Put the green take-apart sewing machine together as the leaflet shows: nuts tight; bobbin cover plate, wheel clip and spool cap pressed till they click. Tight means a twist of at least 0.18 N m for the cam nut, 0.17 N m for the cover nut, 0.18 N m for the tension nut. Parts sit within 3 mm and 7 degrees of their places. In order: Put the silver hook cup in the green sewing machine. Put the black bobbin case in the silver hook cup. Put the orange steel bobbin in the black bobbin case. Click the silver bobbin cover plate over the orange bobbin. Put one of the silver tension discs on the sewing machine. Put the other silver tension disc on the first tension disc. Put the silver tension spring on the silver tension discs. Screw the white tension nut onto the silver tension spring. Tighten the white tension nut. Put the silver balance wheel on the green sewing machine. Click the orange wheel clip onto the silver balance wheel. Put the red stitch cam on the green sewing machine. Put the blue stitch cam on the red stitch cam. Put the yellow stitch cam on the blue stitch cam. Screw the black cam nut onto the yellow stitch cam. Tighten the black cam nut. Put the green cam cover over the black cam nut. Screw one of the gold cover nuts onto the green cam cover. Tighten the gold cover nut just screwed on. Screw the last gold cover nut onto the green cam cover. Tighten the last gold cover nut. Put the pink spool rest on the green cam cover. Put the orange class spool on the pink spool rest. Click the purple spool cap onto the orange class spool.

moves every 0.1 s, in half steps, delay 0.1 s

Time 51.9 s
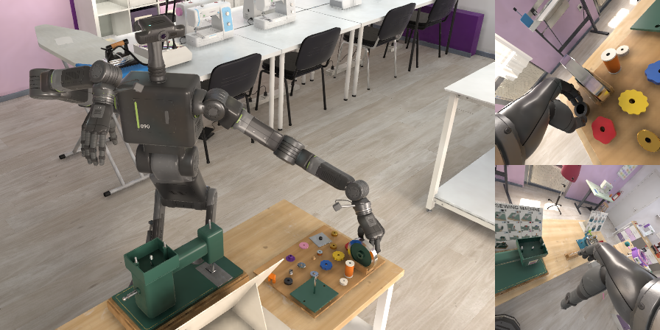C532 R398688574500600500484500401096t515488623i521606624m504606625r487607622l472604602e335662638 L607811606500600500454500589029t515476624i524433625m506433625r491459557l479460552e539746677

L472414541
L447416549r500499499l500499499
L421426551506502497500
L401444542509504493500
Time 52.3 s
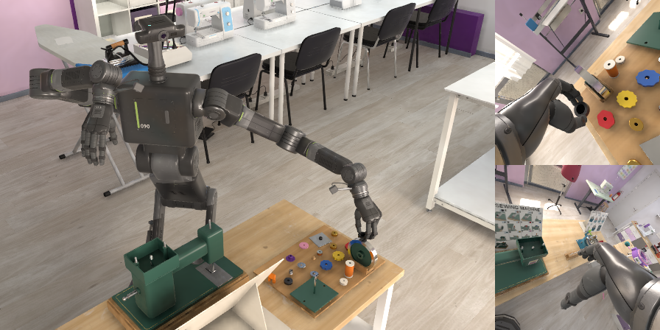C532 R398688574500600500484500401096t515488623i521606624m504606625r487607622l472604602e335662638 L602795613501600500454501589029t515476624i524433626m506433625r490458556l478459551e541743694

L387462532513506490500
L380474521514506488500
L374484511516506487500
L371492506518508485500
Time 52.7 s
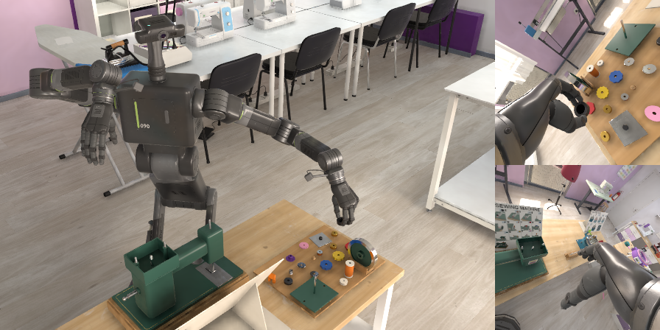C532 R397687574500600500484500401096t515488623i521606624m504606625r487607622l472604602e335662638 L582786620508599507457497590029t515476624i524433626m506433625r490457556l478458551e537744710

L373498501516508485500
L370500498516508487500
L373504493515508490500
L375504489513508490500e513498468
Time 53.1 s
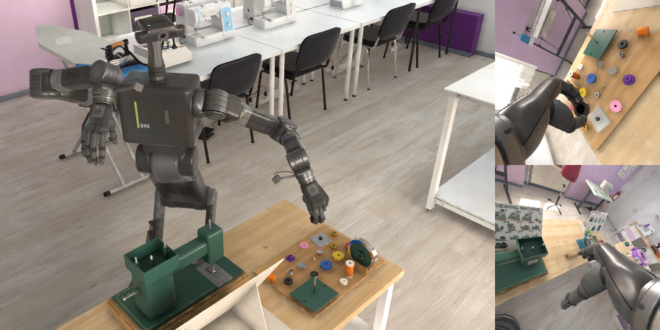C532 R397687574500600500484500401096t515488623i521606624m504606625r487607622l472604602e335662638 L557786621519597517461492592029t515476624i524433626m506433625r490457556l478458551e535745713

L373508487509506493500e515500455
L374508485505504493500
L378510484502504498500
L378510482500504500500
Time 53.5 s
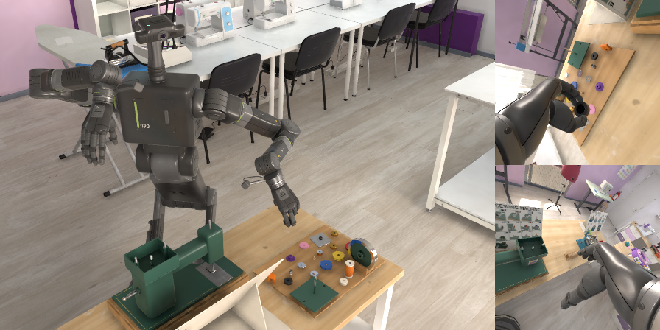C532 R397687574500600500484500401096t515488623i521606624m504606625r487607622l472604602e335662638 L532787619526594522464488593029t515476624i524433626m506433625r490457556l478458551e538745705

L378510480496504503500
L379510476495502505500
L381514476493502507500
L382516472491500507500
